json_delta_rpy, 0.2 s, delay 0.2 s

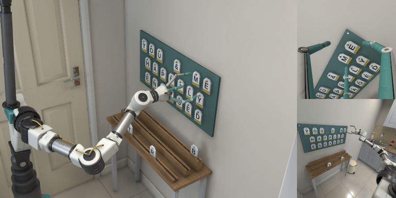R 828 -442 578, 100 3 -1, -1 0 -100, 122, tips 0 -67 200, 58 34 199, -58 34 200. Base. Camera -221 -1791 1536, 44 73 -52, 86 -51 1

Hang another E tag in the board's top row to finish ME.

{"arm": {"position": {"x": -0.8, "y": -0.1, "z": 0.0}}}
